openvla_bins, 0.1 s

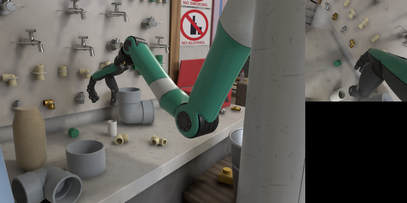R -199 -7 1155, -6 89 46, -93 -21 30, 60, tips 21 18 153, 30 97 155, 6 98 154. Camera 428, 1 -97 -24

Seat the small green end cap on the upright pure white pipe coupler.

124 131 127 136 115 126 129 128 128 128 128 128 128 128 128 128
